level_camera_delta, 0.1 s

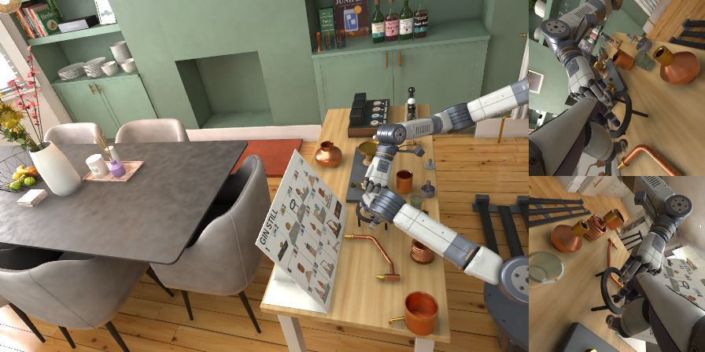R 201 833 930, -35 94 1, -30 -10 -95, 14, tips 15 27 125, 15 67 125, 6 44 74, -10 40 66, -21 39 60. L 170 836 832, -30 93 20, -30 11 -95, 14, tips 15 -26 124, 16 -67 125, 6 -43 74, -10 -40 66, -21 -39 60. Base. Camera 899, -13 58 81, 98 21 0

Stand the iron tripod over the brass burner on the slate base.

R500504500500500500499t500500500i500501500m500500500r500500500l500500499 L500504500500500500501t499500500i500500500m500500500r500500500l500500500 B500500500
